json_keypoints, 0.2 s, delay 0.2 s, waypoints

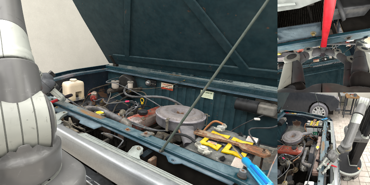R 439 550 928, 68 11 -73, 5 98 20, 10, tips 0 -20 159, 30 107 171, 0 14 161, -30 105 171. Camera -61 -403 1228, 74 62 -25, 65 -76 4
{"arm": {"points": [357.6, 536.3, 1015.0, 438.3, 535.0, 924.9, 439.9, 564.7, 931.0], "thumb": [0.0, -19.8, 158.7], "index": [30.3, 106.8, 171.1], "middle": [0.0, 13.9, 160.8], "ring": [-30.3, 105.1, 171.3]}}

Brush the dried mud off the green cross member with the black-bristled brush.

{"arm": {"points": [357.8, 535.7, 1023.8, 438.7, 539.4, 934.7, 439.8, 558.9, 938.7], "thumb": [0.0, -5.3, 150.3], "index": [30.3, 99.4, 174.7], "middle": [0.0, -8.2, 147.2], "ring": [-30.3, 99.0, 175.1]}}
